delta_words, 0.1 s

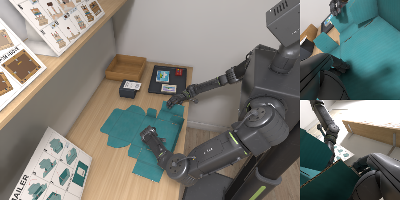R 156 917 892, -60 64 -48, -50 -76 -40, 74, tips 13 -4 105, 18 82 105, 3 83 105, -11 83 102, -23 80 90. L 25 950 678, 0 100 2, -11 2 -99, 81, tips 14 7 103, 18 -89 104, 3 -90 105, -11 -90 102, -24 -88 86. Base. Camera 1763, 1 69 73, 100 -1 0

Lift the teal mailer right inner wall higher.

R left 4 down 5 near 10 tipaway 0 open 1t500499500i500500500m500499500r500500500l500503498 L right 1 down 8 near 2 tipnear 1 close 1t497499500m501503502
